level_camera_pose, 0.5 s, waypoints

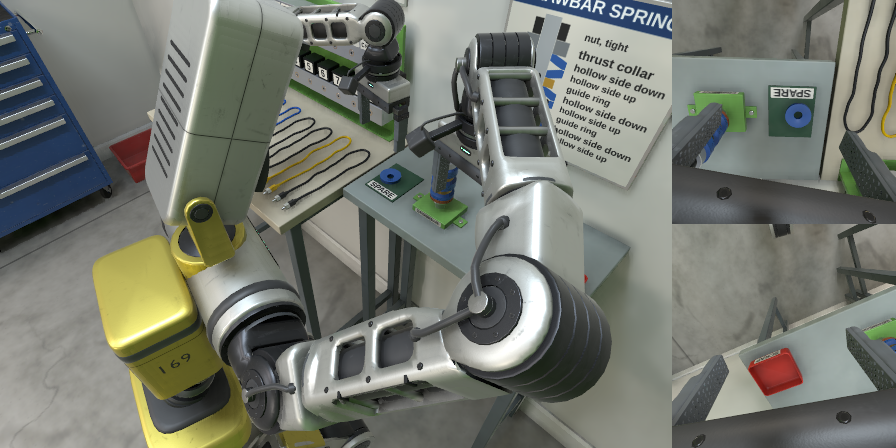R 156 429 434, 0 100 -1, -50 0 87, 110. L 57 491 723, 0 100 0, -50 0 86, 110. Base. Camera 676, -5 72 69, 100 7 0
R539607358500600499450500587110 L514623431500600500450500586110 B500500500

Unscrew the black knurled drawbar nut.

R539607358500600500450500587110 B507500595
